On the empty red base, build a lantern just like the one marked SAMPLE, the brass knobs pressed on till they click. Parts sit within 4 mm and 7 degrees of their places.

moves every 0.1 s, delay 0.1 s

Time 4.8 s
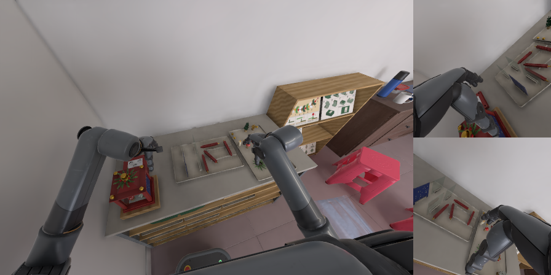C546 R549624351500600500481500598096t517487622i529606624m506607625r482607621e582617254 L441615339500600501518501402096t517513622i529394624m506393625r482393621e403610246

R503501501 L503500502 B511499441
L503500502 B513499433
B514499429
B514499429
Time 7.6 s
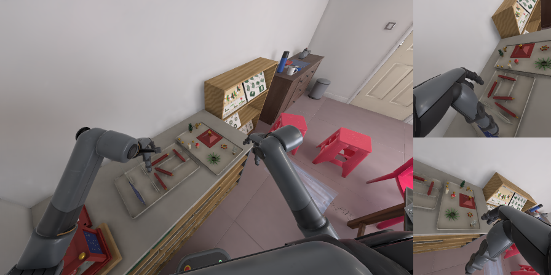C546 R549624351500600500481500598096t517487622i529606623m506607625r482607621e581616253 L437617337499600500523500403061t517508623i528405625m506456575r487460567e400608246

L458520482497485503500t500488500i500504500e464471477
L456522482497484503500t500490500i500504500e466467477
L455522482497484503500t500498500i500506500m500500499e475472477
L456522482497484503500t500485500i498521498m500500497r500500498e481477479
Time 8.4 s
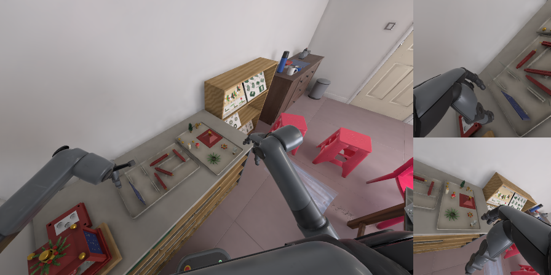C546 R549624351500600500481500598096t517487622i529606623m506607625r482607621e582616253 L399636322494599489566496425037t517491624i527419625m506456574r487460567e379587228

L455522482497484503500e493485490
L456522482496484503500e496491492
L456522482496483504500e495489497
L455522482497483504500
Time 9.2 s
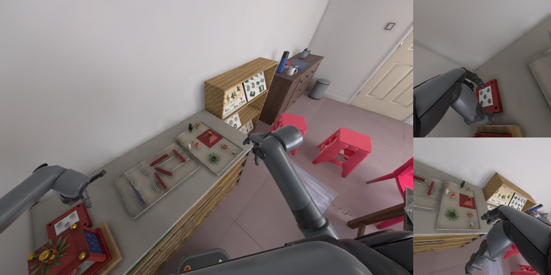C546 R549624351500600500481500598096t517487622i529606623m506607625r482607621e582617253 L359656305494597476594498466039t517492624i527416625m506456575r487460567e375579223

L456523482497484503500e499499511
L455522482497484504500e500500514
L456523483497484504500e502505517
L460526484497483503500e504507522
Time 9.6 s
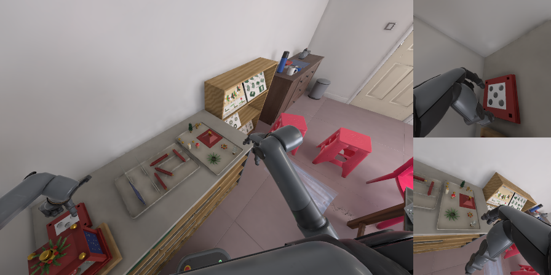C546 R549624351500600500481500598096t517487622i529606623m506607625r482607621e582617253 L339666297496595470599501490039t517492624i527416625m506456575r487460567e374579228

L467530486498484503500e505508529
L479527492498488503500e507508529
L491521497499492502500e507509524
L499512500499496501500e505505513
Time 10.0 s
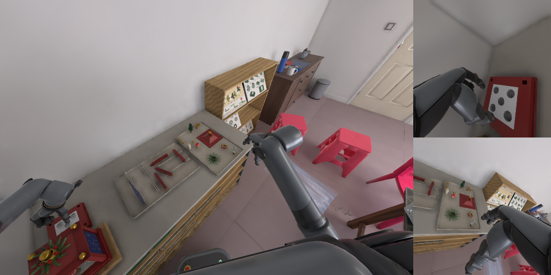C546 R549624351500600500481500598096t517487622i529606623m506607625r482607621e582616253 L328678292499594466599505511039t517492624i527416625m506456575r487460567e377582239

L501503500500499501500
hold
hold
hold
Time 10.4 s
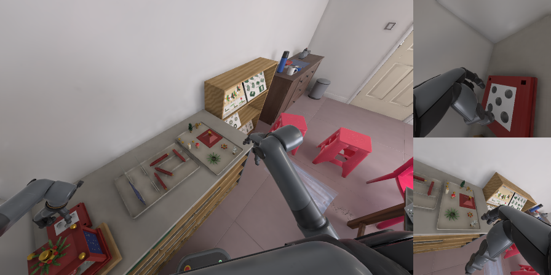C546 R549624351500600500481500598096t517487622i529606623m506607625r482607621e582616253 L327680292499594466599506513039t517492624i527416625m506456575r487460567e378583243

hold
L500508499
L501517499e505504510
L502521499500501500500e507506513
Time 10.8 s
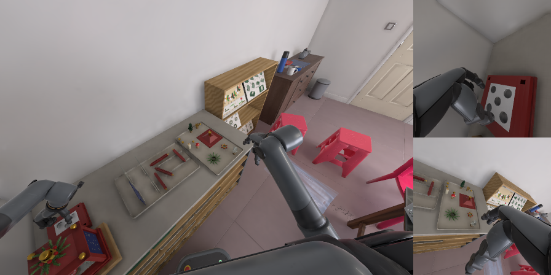C546 R549624351500600500481500598096t517487622i529606623m506607625r482607621e582616253 L327682292499594466599506513039t517492624i527416625m506456575r487460567e378584243

L500519499e507506512
L501516499e506506510
L500510500e505504508
L500508500
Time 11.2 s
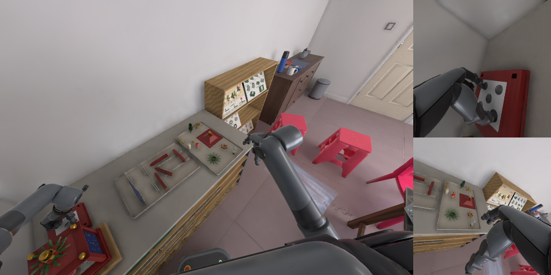C546 R549624351500600500481500598096t517487622i529606623m506607625r482607621e582616253 L328690292499594466599506512039t517492624i527416625m506456575r487460567e381586249

L501507500
L507505505
L513504511t501500500
L516504515e504500512
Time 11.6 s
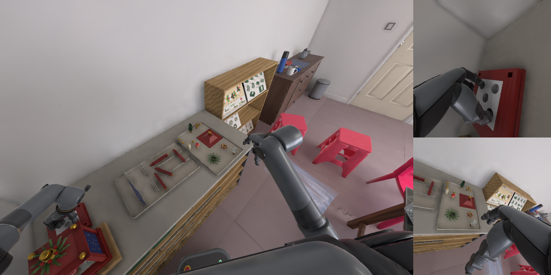C546 R549624351500600500481500598096t517487622i529606623m506607625r482607621e581617253 L328691293499594466599506512036t515488624i527414625m506456575r487460567e382588252

L519504518t503506500
L522504522501501499500t504509500i499506500
R502501502 L525504524t504502500i500504500
R503501502 L525503524t504497500i499508500m500500498r500500498
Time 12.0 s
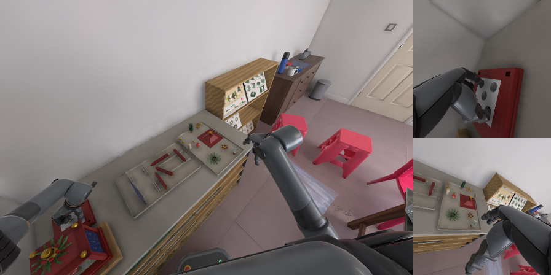C546 R549623351500600500481500598096t517487622i529606624m506607625r482607621e582617254 L334692299499594465599506513035t513484623i527411625m506456575r487460567e384588256

L522503521t504493499i499510500m500500497r500500497
L520503519t503497500i499509500
R499500501 L520503519t503502501i499508501m500500497r500500497
R499501502 L521503519t502505501i499506501m500500497r500500497e508500514
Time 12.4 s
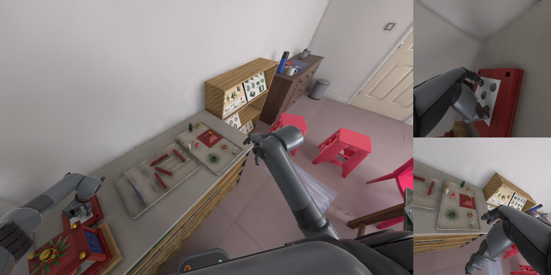C546 R549623351500600500481500598096t517487622i529606624m506607625r482607621e582616253 L341692305498594465599506513029t515477622i528409625m506456572r487460564e387589260

L523503520t503507501m500500497
L523503521t503509501i500506500r500499498
L522503519r500499500
L523503521t503510501i499506500m500500501r500500501
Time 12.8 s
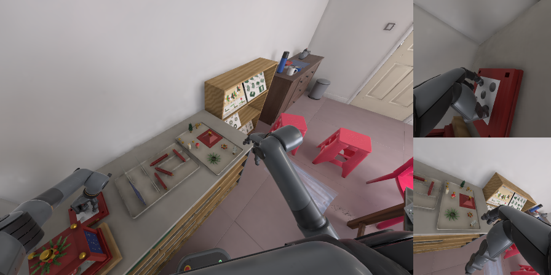C546 R549624351500600500481500598096t517487622i529606623m506607625r482607621e582617253 L347692310498594465599507513028t514476622i528407625m506456569r487459561e389589264

L520502517t503509501m500500502r500500502
L514497511i500503501m500500503r500500502
L507490506r500500502
L503483502t502508501
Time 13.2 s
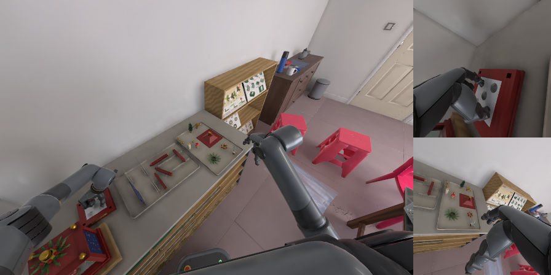C546 R549624351500600500481500598096t517487622i529606623m506607625r482607621e582616253 L352691315499594466599506512031t515480623i528410625m506456571r487459563e392589267

R500500500 L501480499t501509501i500503500m500500501
L499487498t500507501i499505500m500500503r500501503
R499499500 L499495499t500505500
hold
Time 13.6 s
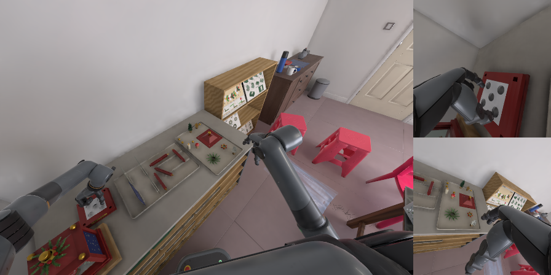C546 R548624351500600500481500598096t517487622i529606624m506607625r482607621e582616253 L352684315499594466599505512039t517490624i527414625m506456574r487460565e387585264

hold
R500501500
hold
hold
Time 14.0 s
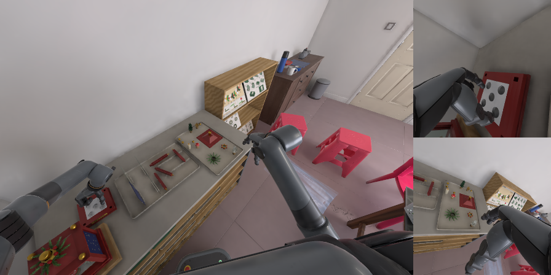C546 R548624351500600500481500598096t517487622i529606623m506607625r482607621e582616253 L352684315499594466599505512039t517492624i527416625m506456575r487460567e387585263

R501500499 L501500501
hold
hold
Rr500499500
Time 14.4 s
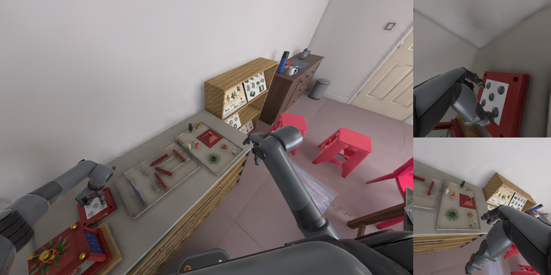C546 R549624351500600500481500598096t517487622i529606624m506607625r482607621e582617253 L353684315499594466599505512039t517492624i527416625m506456575r487460567e387585264

Rr502480501
Rr504448488
Rr505437459
Rr503456448
Rr501483459
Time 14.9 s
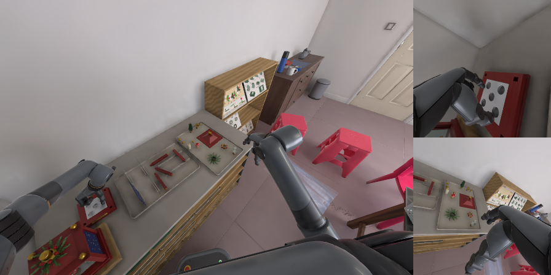C546 R549624351500600500481500598096t517487622i529606624m506607625r486557609e582616253 L353684315499594466599505512039t517492624i527416625m506456575r487460567e387585264

hold
Rr500500494
R501497500t500502501i500498501m500497500r500500497 L501498500500501500500t500498500i500502500
R506487503500501500500t500508502i499492501m500492500 L509487504501505501500t500493500i499507500
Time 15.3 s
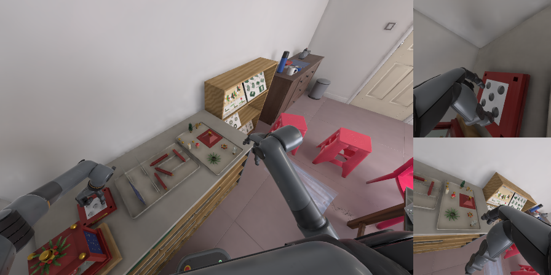C546 R549624351500600500481500598096t517487622i529606624m506607625r487540568e582616253 L353684315499594466599505512039t517492624i527416625m506456575r487460567e387585264

R511475507500502500500t500511502i499489501m500488500 L519474508503509503500t500489500i499511500
R517464511500503500500t500511501i499489500m500488500 L527465511504512504500t500490500i499511500
R522456514500504500500t500512500i499489500m500488500 L531461512504513504500t500491500i499506500
R524452515500504500500t500510500i499488500m500488500 L533459513504514504500t500503500i500503499
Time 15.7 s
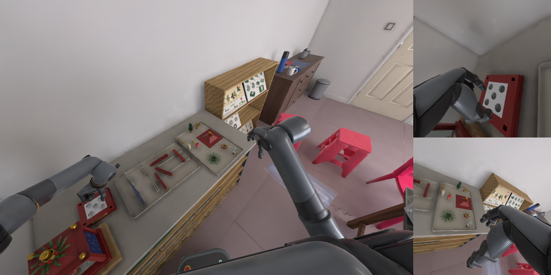C546 R553614354500600500484500599081t517497624i528595625m506596625r487540567e583615260 L360675318492595470600509500025t517483624i526426625m506456575r487460567e381579259

R524452515500504500500t500511500i499488500m500488500 L533459513504514504500t501492499i499513497m500500499r500499499
R523452515500504500500t500512500i499488500m500488500 L533459513503514504500t500500499i500503500m500500501r500499500
R523452515500505500500t500511500i500495500m500494500e521471534 L533459513503514504500t500496500m500500501e495485498
R524453515500505500500t500508500i500495500m500495500e535460525 L533459513504514504500t500491499i499506499m500500499r500500499
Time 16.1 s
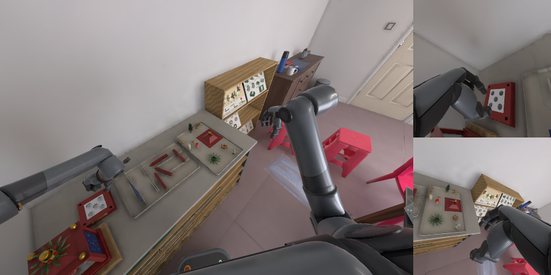C546 R563593361500600500490500600054t517510624i527580625m506581625r487540567e585609277 L374657324480596479597516480015t517477623i525436624m506456575r487460566e376570257

R523458514500504500500t500502500i500497500m500496500e538456517 L534459513504515504500t500499500i500498500m500500499r500501500
R517480510501504500500t500498500i500499500m500499500e529470502 L534459513504515504500
R510503506501504500500t500507499i500495499m500495499r500500499e519486490 L533459512504514504500t500504501m500500501r500500501
R504509503t500502500i500499500m500499500r500500501e509496490 L532460512504514504500e500479510
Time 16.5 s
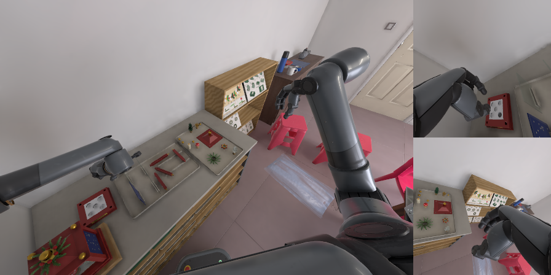C546 R572577367500600500497500600043t517517624i526576625m506576625r487540567e599592284 L388639330471595491589523460013t517475623i525434624m506456574r487460566e375563258

Rt500506499i500496499m500496499r500500499 L532460513504514504500e501477512
Rt500498500i500501500m500501500r500500501 L532459513504514504500
Ri500501500 L532460513504514504500
L532460513504514504500
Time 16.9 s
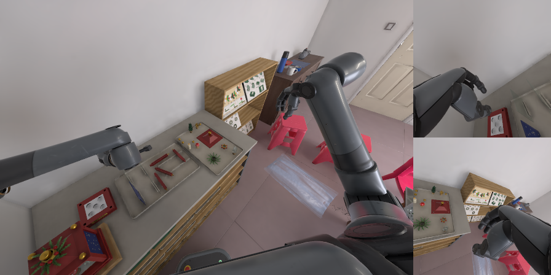C546 R574580367500600500499500600036t517521623i526573624m506573624r487540566e602591281 L402621336464593504576532444017t517477624i525431625m506456575r487460567e375555262

L532459512504515504500e503479511
L532459512505515504500e505477512
L532459512505514504500
L532460512504514503500
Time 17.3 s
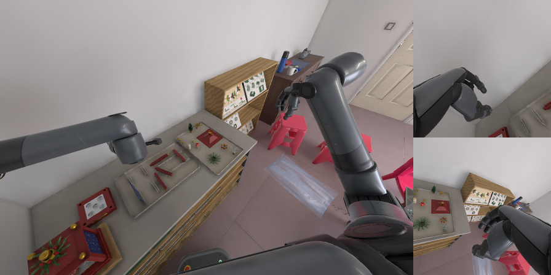C546 R574579367500600500499500600040t517519623i526575624m506575624r487540567e602591282 L416603342461590519560540431017t517477624i525431625m506456575r487460567e377547267

L531460513504514504500
L532460512504515504500
L532459512504515504500
L531459512504514504500
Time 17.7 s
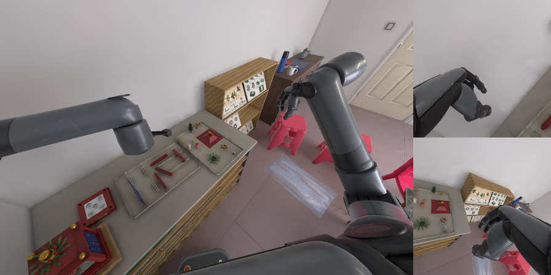C546 R574579367500600500499500600040t517519623i526575624m506575624r487540567e602591281 L430585348461586533541548423017t517477624i525431625m506456575r487460567e380541271

L531460513505514504500
L531460513505515503500
L531460512504515503500
L531460512504515504500
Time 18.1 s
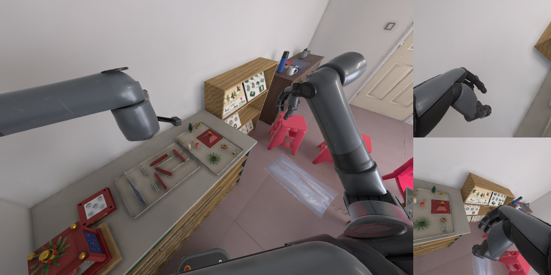C546 R574579367500600500499500600040t517519623i526575624m506575624r487540567e602591281 L444567354464581546521555419017t517477624i525431625m506456575r487460567e383535275

L531461512505515504500
L529467512505515504500
L526476510505515504500
L516494507504512503500
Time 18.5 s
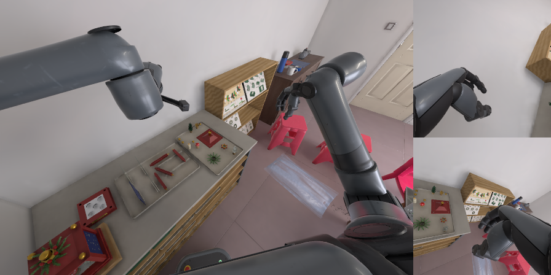C546 R574579367500600500499500600040t517519623i526575624m506575624r487540567e602591282 L457550359471576559499561421017t517477624i525431625m506456575r487460567e387529278

L506510503503509502500
L500511500
hold
hold
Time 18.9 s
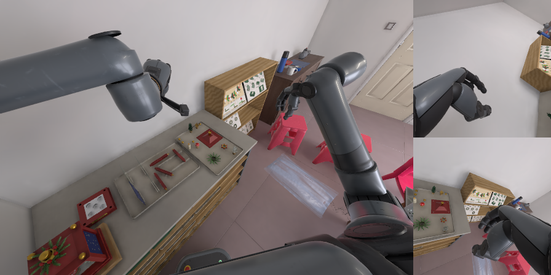C546 R574579367500600500499500600040t517519623i526575624m506575624r487540567e602591281 L462551361477572565486564424017t517477624i525431625m506456575r487460567e386530277

L501500500
hold
hold
B497500500
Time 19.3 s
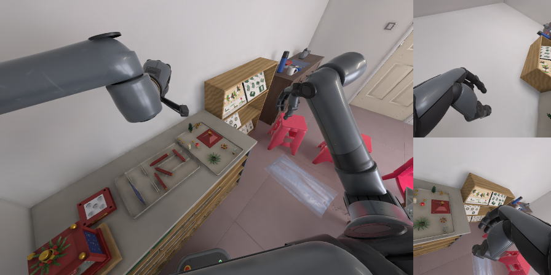C546 R574579367500600500499500600040t517519623i526575624m506575624r487540567e602591282 L462551361477572565486564425017t517477624i525431625m506456575r487460567e386530277

B487500500
B472500500
B459500500
B449500501
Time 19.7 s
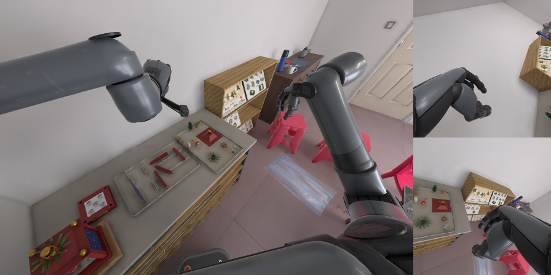C546 R574580367500600499499501600040t517519623i526575624m506575624r487540567e603591279 L462552361477573565487564424017t517477624i525431625m506456575r487460567e387530274

B443500501
B440500501
B442500500
B448500500
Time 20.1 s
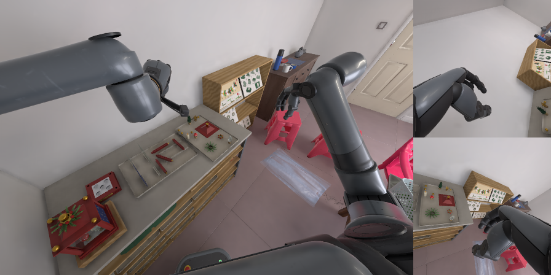C546 R574579368500600500499500600040t517519623i526575624m506575624r487540567e602591283 L462550362477572566486564425017t517477624i525431625m506456575r487460567e386531278

B458500500
B470500500
B483500500
R499502504 B497500498
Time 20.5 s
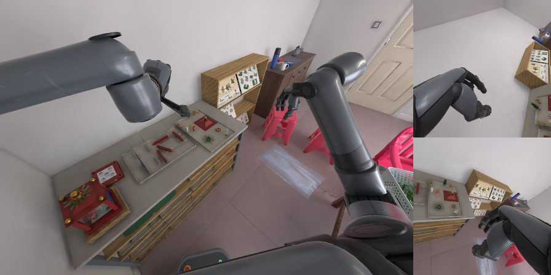C546 R574579368500600501499499600040t517519623i526575624m506575624r487540567e602592283 L462550362477572566486565425017t517477624i525431625m506456575r487460567e386531278

B507500491
B514500479
R501502504 B521499466
L503500501 B527499456
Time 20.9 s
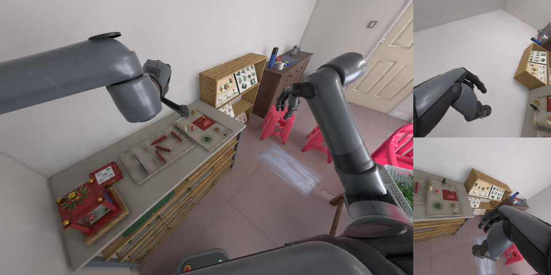C546 R574579367500600500499500600040t517519623i526575624m506575624r487540567e603591282 L462551361477572566487564425017t517477624i525431625m506456575r487460567e386530277

R504500499 B533498448
B538498441
L501501503500501500500 B543497435
B547497430
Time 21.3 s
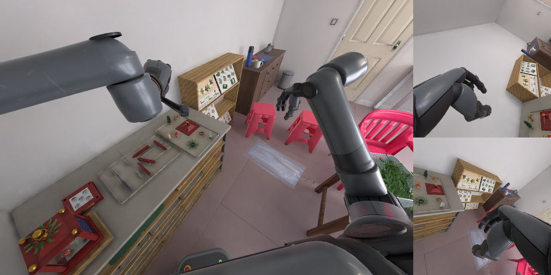C546 R574579367500600500499500600040t517519623i526575624m506575624r487540567e602592282 L462551362477572566486564425017t517477624i525431625m506456575r487460567e386531278

B549496426
R502501500 B551496423
B552496422
B552496423
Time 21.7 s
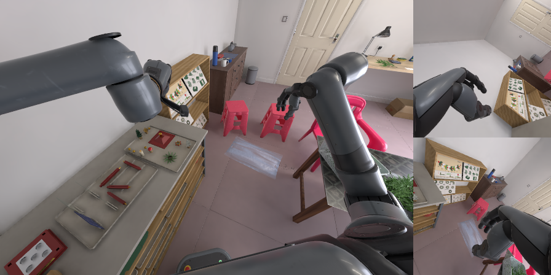C546 R574579367500600500499500600040t517519623i526575624m506575624r487540567e603591281 L463551362478572566486564425017t517477624i525431625m506456575r487460567e387531277

B550496424
B548496427
R500499499 B546496433
B542497439
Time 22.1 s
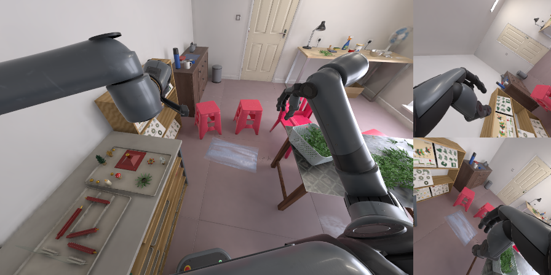C546 R574580367500600500499500600040t517519623i526575624m506575624r487540567e602592280 L463551362478572566486564425017t517477624i525431625m506456575r487460567e386530276

B536497447
B530498455
B525498465
R499498497 L499498496 B519499475
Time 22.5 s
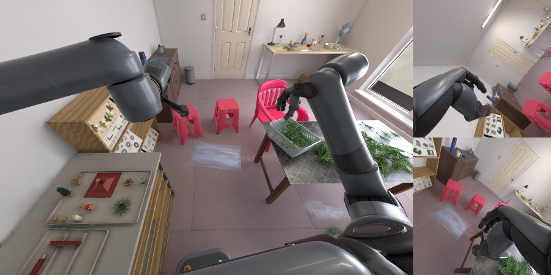C546 R574580367500600500499500600040t517519623i526575624m506575624r487540567e602591280 L463551361478572566486564425017t517477624i525431625m506456575r487460567e386530276

L498499497 B511499484
R497499499 L497499497 B504499493
B500499500
B500499505
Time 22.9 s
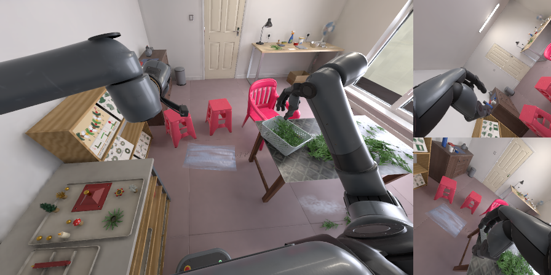C546 R574580367500600500499500600040t517519623i526575624m506575624r487540567e602591280 L462551361478572566486564425017t517477624i525431625m506456575r487460567e386530275

B500499511
B500499517
B500499524
R498500501 L498501501500499500500 B501499529
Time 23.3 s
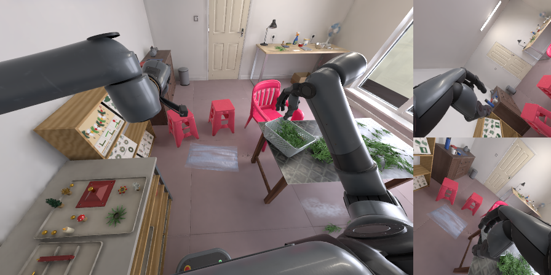C546 R574579367500600500499500600040t517519623i526575624m506575624r487540567e602591282 L462551361478572566486564425017t517477624i525431625m506456575r487460567e385530277

B501499534
B500499539
B500499544
B501499548
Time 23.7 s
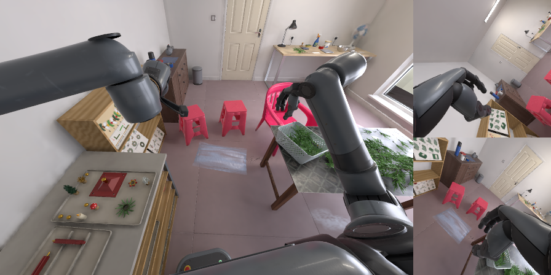C546 R573580367500600500499500600040t517519623i526575624m506575624r487540567e602591281 L462551361477572566486564425017t517477624i525431625m506456575r487460567e386530276

B501499552
R499500501 L499500500 B501499557
B501499561
B501499565
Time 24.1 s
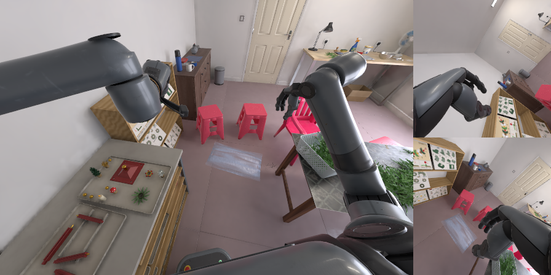C546 R573580367500600500499500600040t517519623i526575624m506575624r487540567e602591281 L462551361477572566486564425017t517477624i525431625m506456575r487460567e385530276

B501499569
L499500499 B502499572
B502499574
R499500500 B502499578
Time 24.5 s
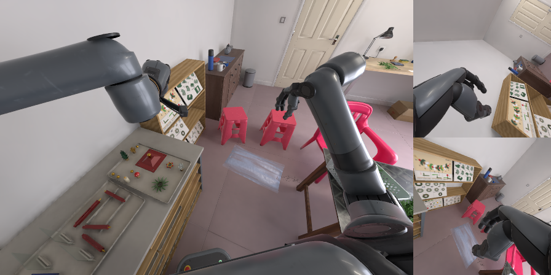C546 R573579367500600500499500600040t517519623i526575624m506575624r487540567e602591282 L462551361477572566486564425017t517477624i525431625m506456575r487460567e385530276

R499500500 B502499581
B502499583
L499499499 B502499584
B502499585
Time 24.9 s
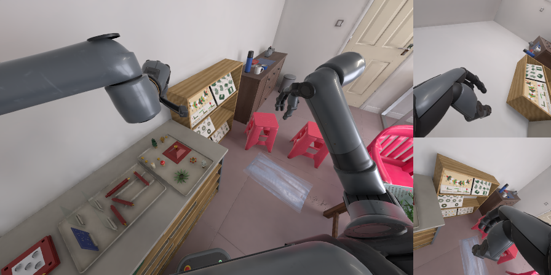C546 R573580367500600500499500600040t517519623i526575624m506575624r487540567e602591282 L462551361477572566486564425017t517477624i525431625m506456575r487460567e385530276

B502499586
B502499588
B502499588
B502498588
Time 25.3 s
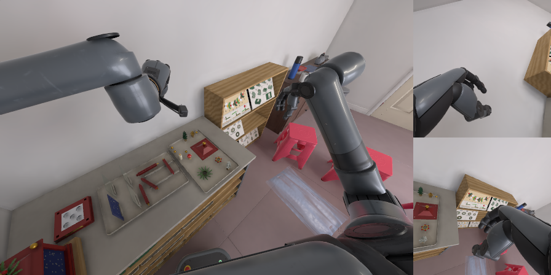C546 R573580367500600500499500600040t517519623i526575624m506575624r487540567e602591282 L461551361477572566486564425017t517477624i525431625m506456575r487460567e385530276

B502498587
B502498586
B503498585
B503498583
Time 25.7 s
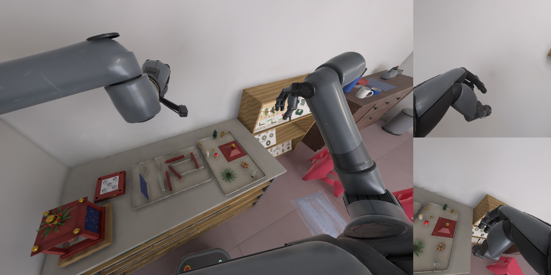C546 R573580367500600500499500600040t517519623i526575624m506575624r487540567e602591282 L462551361477572566486564425017t517477624i525431625m506456575r487460567e386530276

B503498583
B503498581
B502498578
B502498575
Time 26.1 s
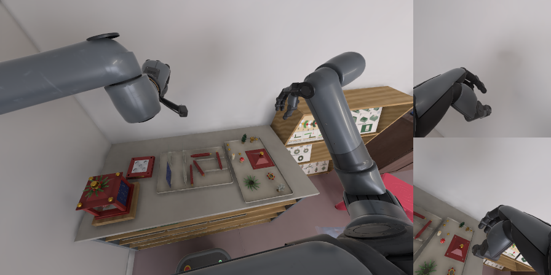C546 R573580367500600500499500600040t517519623i526575624m506575624r487540567e602591282 L461551361477572566486564425017t517477624i525431625m506456575r487460567e385530276

B502498572
B502497569
B502497566
B502497562
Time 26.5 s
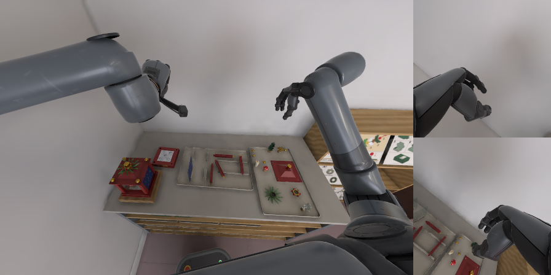C546 R573579368500600500499500600040t517519623i526575624m506575624r487540567e602591282 L462551361477572566486564425017t517477624i525431625m506456575r487460567e386530276

B502497558
B501497554
R501500499 B501497549
L501500499 B501497544
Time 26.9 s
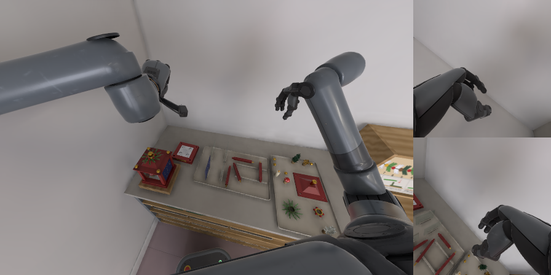C546 R573580367500600500499500600040t517519623i526575624m506575624r487540567e602591282 L462551361477572566486564425017t517477624i525431625m506456575r487460567e386530276

B501497539
R501500500 B500497534
R501500500 B500497529
L501499500 B500497523
